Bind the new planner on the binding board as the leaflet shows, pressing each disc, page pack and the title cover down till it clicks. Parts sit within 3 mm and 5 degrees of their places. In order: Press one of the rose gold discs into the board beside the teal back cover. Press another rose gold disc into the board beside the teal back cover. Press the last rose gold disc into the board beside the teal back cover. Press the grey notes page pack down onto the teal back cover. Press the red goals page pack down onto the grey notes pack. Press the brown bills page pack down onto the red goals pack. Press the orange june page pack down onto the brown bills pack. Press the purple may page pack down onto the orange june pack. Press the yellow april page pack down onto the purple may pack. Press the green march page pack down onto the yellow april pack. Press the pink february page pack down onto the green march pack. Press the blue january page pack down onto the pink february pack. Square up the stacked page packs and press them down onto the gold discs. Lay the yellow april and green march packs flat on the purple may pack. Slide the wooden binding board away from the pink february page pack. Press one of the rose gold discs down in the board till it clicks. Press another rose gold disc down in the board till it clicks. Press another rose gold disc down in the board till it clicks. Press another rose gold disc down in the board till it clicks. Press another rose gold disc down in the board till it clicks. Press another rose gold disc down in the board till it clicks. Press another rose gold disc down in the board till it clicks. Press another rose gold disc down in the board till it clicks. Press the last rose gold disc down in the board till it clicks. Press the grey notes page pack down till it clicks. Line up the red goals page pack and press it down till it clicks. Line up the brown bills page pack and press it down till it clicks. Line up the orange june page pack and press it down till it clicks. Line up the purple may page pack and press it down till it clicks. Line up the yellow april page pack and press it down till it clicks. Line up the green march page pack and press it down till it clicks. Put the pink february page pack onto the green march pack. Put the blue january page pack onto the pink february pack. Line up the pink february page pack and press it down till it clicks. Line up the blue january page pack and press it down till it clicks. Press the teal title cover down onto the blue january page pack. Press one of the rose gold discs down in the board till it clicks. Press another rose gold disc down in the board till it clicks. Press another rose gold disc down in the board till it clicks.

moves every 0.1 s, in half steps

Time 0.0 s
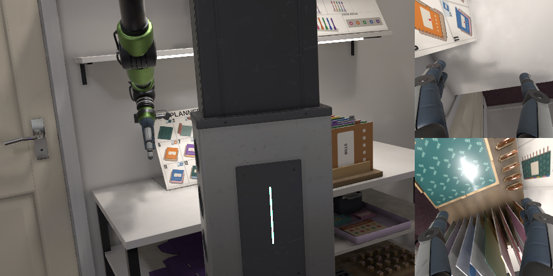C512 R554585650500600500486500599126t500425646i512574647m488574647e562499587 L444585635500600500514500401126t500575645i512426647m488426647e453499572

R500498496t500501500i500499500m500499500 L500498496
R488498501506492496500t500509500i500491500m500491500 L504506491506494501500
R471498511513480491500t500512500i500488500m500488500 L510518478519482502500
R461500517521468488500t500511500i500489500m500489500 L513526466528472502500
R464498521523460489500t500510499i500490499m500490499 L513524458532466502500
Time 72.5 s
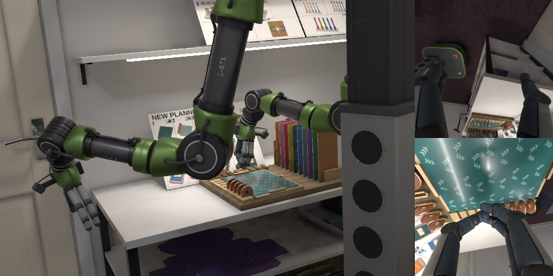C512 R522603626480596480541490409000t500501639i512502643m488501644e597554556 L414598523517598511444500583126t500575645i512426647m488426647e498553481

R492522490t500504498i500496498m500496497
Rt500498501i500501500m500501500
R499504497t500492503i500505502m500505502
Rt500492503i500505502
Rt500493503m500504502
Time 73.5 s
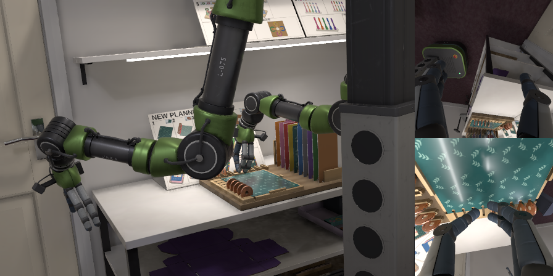C512 R521604626480596480541490409013t500484645i512515647m488514647e597554556 L414598523517598511444500583126t500575645i512426647m488426647e498553481

R496484527500538500500
R491492529500544500500
R488498530500548500500t500501501i500499500m500499500
R487500529501548498500
R486498531501548498500t500501500
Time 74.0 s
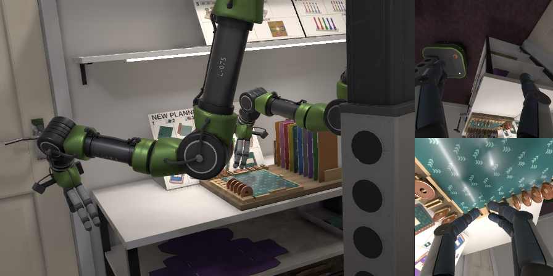C512 R519602632475596487511489401013t500484646i512515647m488515647e594554559 L414598523517598511444500583126t500575645i512426647m488426647e498553481

R488498532500548500500
R488498532502548501500
R488498530502548501500
R487498529503548499500
R487498529500548500500
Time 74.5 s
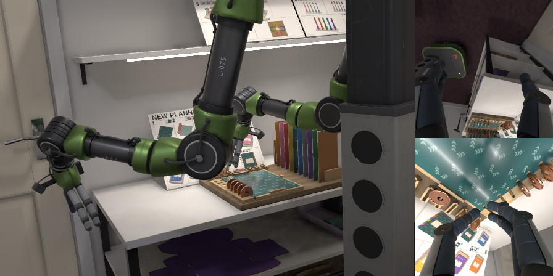C512 R516602639472596497476490403012t500485645i512514647m488514647e589552563 L414598523517598511444500583126t500575645i512426647m488426647e498553481

R487498529500548500500
R486498531500548500500
R486500531500548500500
R486498531500548500500
R487498529500548500500
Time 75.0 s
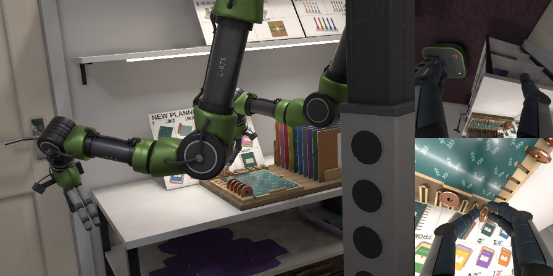C512 R513602646473596507443490418012t500485645i512514647m488514647e581549568 L414598523517598511444500583126t500575645i512426647m488426647e498553481

R487498529501548498500
R487498529501548498500
R486498531500548500500
R488500530500546500500
R489506528500544500500
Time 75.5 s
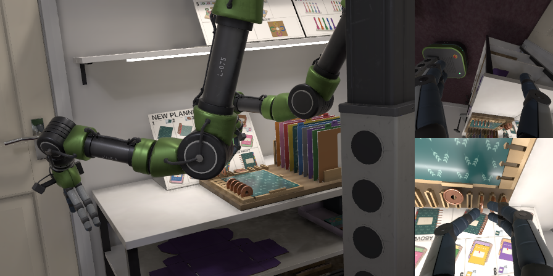C512 R509602653477596516418490443012t500485645i512514647m488514647e572543576 L414598523517598511444500583126t500575645i512426647m488426647e498553481

R492518523500534500500
R494536513500522500500
R499544506
R502538501500504500500
R502524501
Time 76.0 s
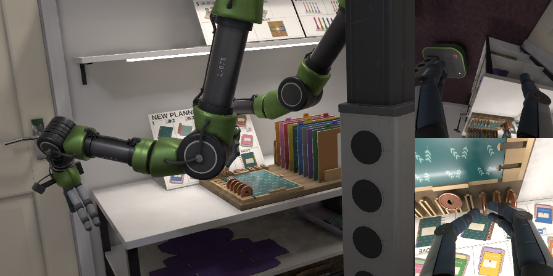C512 R508609656481596519410490457012t500485645i512514647m488514647e567538581 L414598523517598511444500583126t500575645i512426647m488426647e498553481

R503510499
hold
hold
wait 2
Rt500505500i500494500m500494500
hold
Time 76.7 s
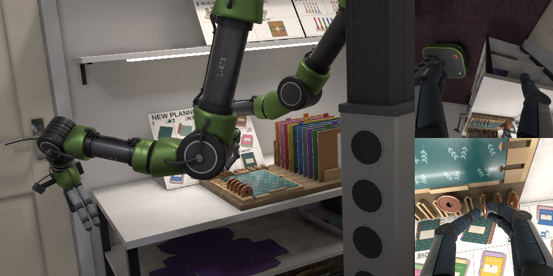C512 R508610656480596519410490457008t500487645i512512647m488512647e566538581 L414598523517598511444500583126t500575645i512426647m488426647e498553481

Rt500505500i500494500m500494500
Rt500505500i500494499m500494499
Rt500501500i500498499m500498499
Rt500511495i500490496m500490496
Rt500522487i500482491m500482491
Rt500529481i500476486m500476486
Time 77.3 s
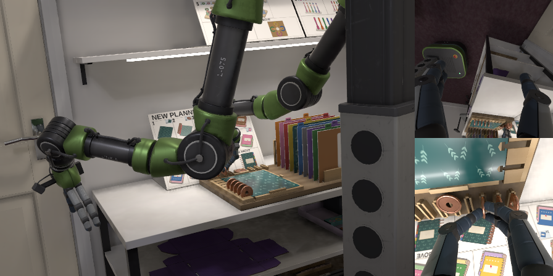C512 R508611656480596519410490457000t500492644i512508647m488508647e566538581 L414598523517598511444500583126t500575645i512426647m488426647e498553481

R503490499t500527482
R503478499i500476487m500476487
R503462497500498500500
R507450494500492500500t500526484
R509452489500482500500
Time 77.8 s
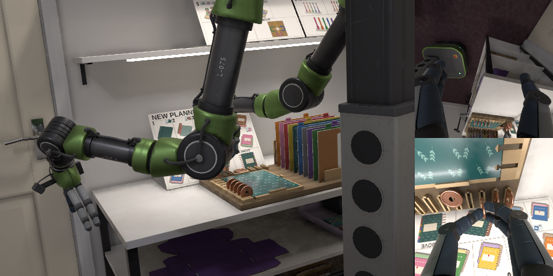C512 R508604655480596519411490455000t500492644i512508646m488508646e567539580 L414598523517598511444500583126t500575645i512426647m488426647e498553481

R514468480500470500500
R517486473500460500500
R519496469500454500500
R519498469500452500500
R519500469500452500500
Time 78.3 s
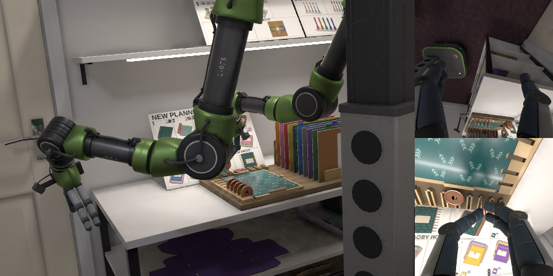C512 R511602650476596512429490431000t500492644i512508646m488508646e575545573 L414598523517598511444500583126t500575645i512426647m488426647e498553481

R519500469499452502500
R519500469501452503500
R517498468501452503500
R517498468502452501500
R519498469500452500500
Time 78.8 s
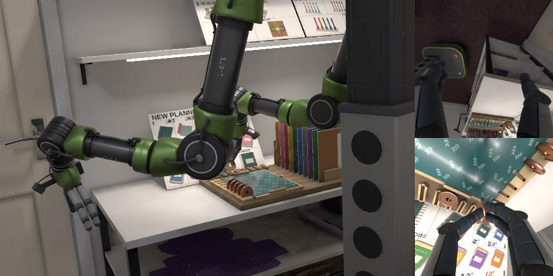C512 R514602643472596503458490410000t500492644i512508646m488508646e584550566 L414598523517598511444500583126t500575645i512426647m488426647e498553481

R519500469500450500500
R519500469499452502500
R517500468499452502500
R517498468499452502500
R517498468500452500500
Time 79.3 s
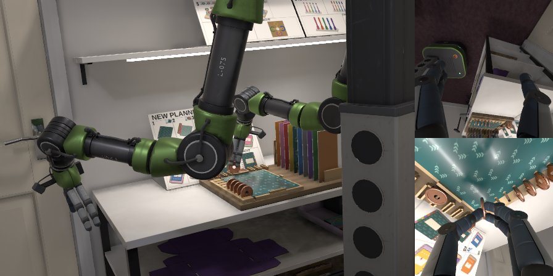C512 R518602636473596492492490401000t500492644i512508646m488508646e591553561 L414598523517598511444500583126t500575645i512426647m488426647e498553481

R519498469500452500500
R519498469500452500500
R517498468499452502500
R517500468499452502500
R513502471499454502500
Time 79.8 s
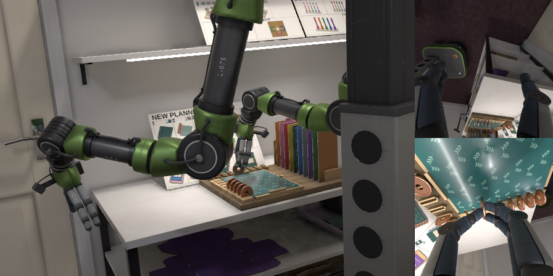C512 R521602629477596483527490404000t500492644i512508646m488508646e595554557 L414598523517598511444500583126t500575645i512426647m488426647e498553481

R509510471500460500500
R502518477500470500500
R495524482
R492522490
R494514493t500525485m500475486
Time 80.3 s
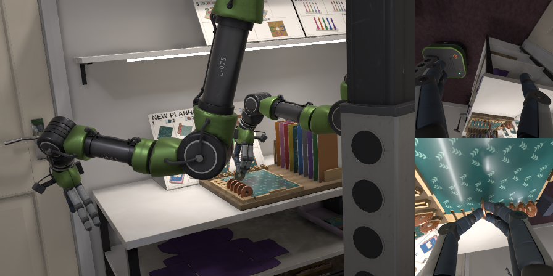C512 R521606625480596479543490410000t500492644i512508646m488508646e597554556 L414598523517598511444500583126t500575645i512426647m488426647e498553481

R499504497
hold
hold
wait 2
R478500490500498500500
R458500481500496500500
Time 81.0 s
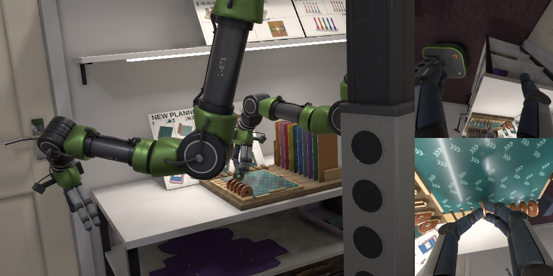C512 R519606624481596479543490410000t500492644i512508646m488508646e597554556 L414598523517598511444500583126t500575645i512426647m488426647e498553481

R449502477
R457504478500496500500
R474510486
R486514491
R496516498
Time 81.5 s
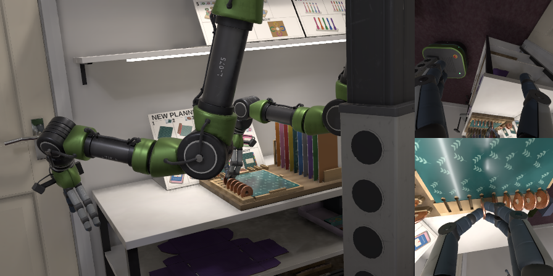C512 R511608621481596479545489411000t500492644i512508646m488508646e593554557 L414598523517598511444500583126t500575645i512426647m488426647e498553481

R501518498
R503522499
R503526497
R501516498
R503518497t500524486i500475486
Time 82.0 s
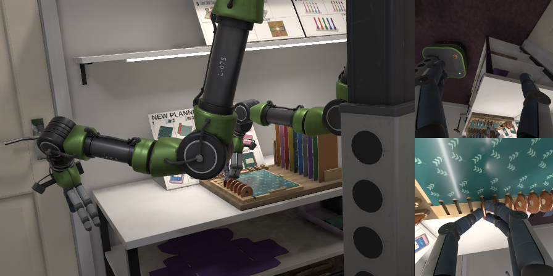C512 R511610620481596479545490411000t500492644i512508646m488508646e593554558 L414598522517598511444500583126t500575645i512426647m488426647e498553481

R503520497
R503518497t500526483i500476487m500476487
R503512497
R503506499
R503502499501500494500
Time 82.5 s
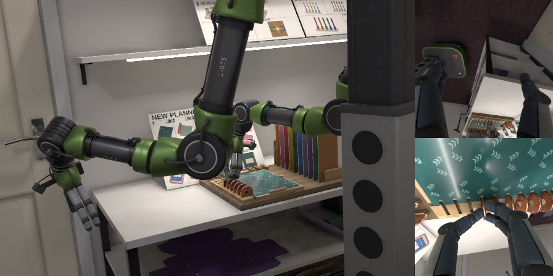C512 R511610621481596479545489411000t500493643i512508646m488508646e593554558 L414598523517598511444500583126t500575645i512426647m488426647e497553481

R501500498504500491500
R501500498504500491500
hold
hold
hold
R504500502497502503500t500514493i500487494m500487494
